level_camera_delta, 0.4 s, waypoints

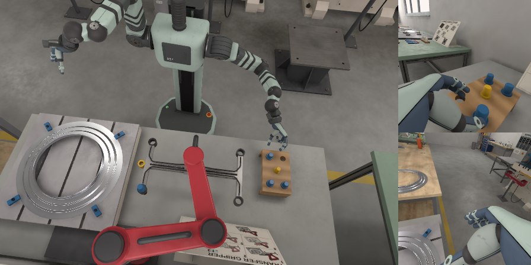R -539 721 655, -35 82 -45, -61 16 77, 81, tips 13 -10 103, 18 89 104, 3 90 105, -11 90 102. L 408 1059 464, -37 57 -74, -90 0 45, 48, tips 13 -9 105, 20 -69 106, 6 -70 105, -8 -34 55. Base. Camera 1201, 2 89 45, 100 -3 0

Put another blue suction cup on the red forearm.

R500500500 L505507499500500500499t500500500i500500500m500501500r500500499 B500500500
